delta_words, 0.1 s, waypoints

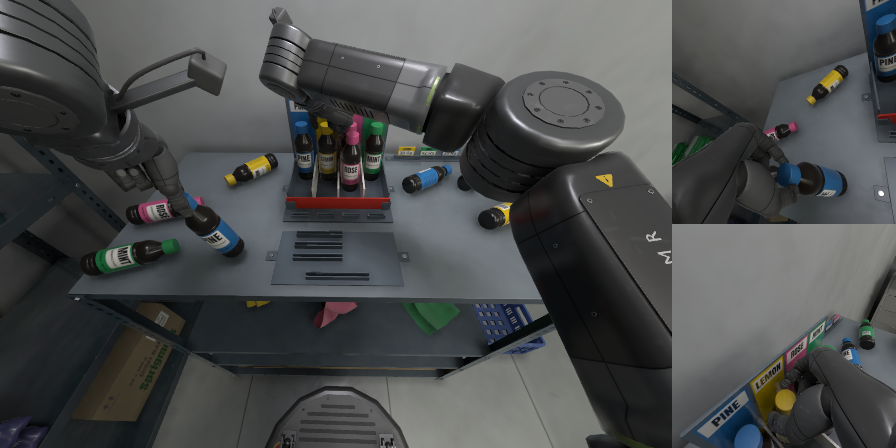R -25 233 533, -26 80 54, 91 2 41, 20, tips 15 23 124, 15 70 125, 7 44 65, -10 42 58, -22 41 52. L -231 225 251, 0 100 0, 58 0 -81, 13, tips 15 -28 124, 15 -66 125, 6 -45 63, -10 -43 56, -22 -42 51. Base. Head 2 40. Camera 1289, 0 74 67, 100 0 0

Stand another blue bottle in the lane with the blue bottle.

R up 30 near 58 tipnear 7 ccw 10 tipright 1 open 2t500498500i500500500m499499508r500499504l501497505 L right 17 up 39 away 27 tipaway 11 cw 2 tipright 16 close 13t501485496i502515495m500500500r500500500l501500501 B500500500 E500496
